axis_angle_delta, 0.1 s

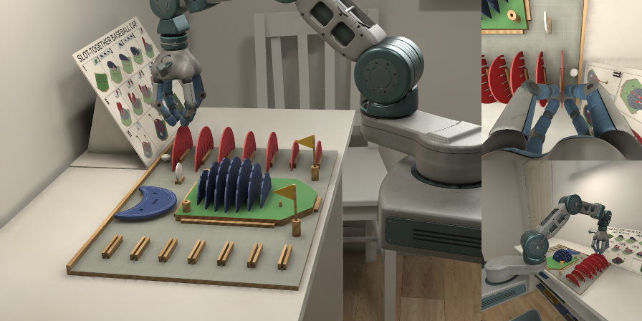R 685 -98 870, 0 1 -100, 84 -55 -1, 20, tips 0 -19 157, 19 0 157, 0 20 157, -20 0 157. Base. Camera -162 1407 1426, 39 -84 -36, -91 -41 -5

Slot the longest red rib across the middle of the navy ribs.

position: 0.0 0.0 -0.1; rotation: -0.43 -0.89 -0.15 0.3; gripper: 2.0; thumb: 0.0 0.0 0.0; index: 0.1 0.0 0.0; middle: 0.0 0.0 0.0; ring: 0.0 0.0 0.0
